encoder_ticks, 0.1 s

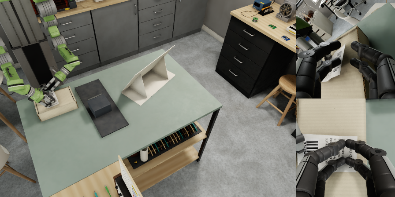R joints -6 13 59 30 72 -119 53, 595 -8 958, 1 53 -85, 100 -1 1, 0, tips 19 -7 146, 18 7 146, -18 5 145, -18 -7 145. L joints 4 -31 60 72 94 -96 -2, 492 1 973, 31 -87 -38, -74 3 -68, 17, tips 18 16 147, 18 -16 147, -18 -16 147, -18 17 147. Torso joints 735. Base. Camera 1736 39 2075, -57 34 -75, 50 86 1
1976,2197,2724,2390,2870,689,2646,0,19,-7,146,18,7,146,-18,5,145,-18,-7,145,2092,1698,2728,2862,3117,961,2024,17,18,16,147,18,-16,147,-18,-16,147,-18,17,147,735,0,0,2048

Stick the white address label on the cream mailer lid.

1977,2198,2717,2388,2870,692,2641,0,19,-4,144,18,3,145,-18,3,144,-18,-3,144,2092,1693,2729,2866,3117,960,2025,17,18,16,147,18,-16,146,-18,-16,147,-18,17,147,735,0,0,2048
